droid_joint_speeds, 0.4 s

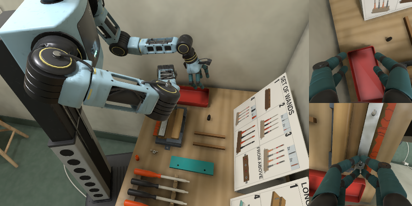R joints 58 -2 -107 72 62 -68 -90, 348 75 70, -1 0 -100, -100 9 1, 0, tips 18 -8 130, 19 7 131, -19 7 131, -19 -7 131. L joints 14 15 -21 90 18 -74 76, 536 173 131, 39 -13 -91, -54 -83 -11, 62, tips 19 39 131, 19 -39 131, -19 -39 131, -19 40 131. Torso joints 852. Base. Camera 276 -602 837, 1 69 -73, 99 -10 -7

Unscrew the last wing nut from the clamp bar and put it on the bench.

[0.08, -0.01, -0.07, 0.05, 0.08, 0.03, -0.85, 1.00, 0.000, 0.000, 0.000, 0.000, 0.000, 0.000, 0.000, 0.000, 0.000, 0.000, 0.000, 0.000, 0.00, 0.00, 0.00, 0.00, 0.00, 0.00, 0.00, 0.44, 0.000, 0.000, 0.000, 0.000, 0.000, 0.000, 0.000, 0.000, 0.000, 0.000, 0.000, 0.000, -0.001, 0.000, 0.000, 0.000]
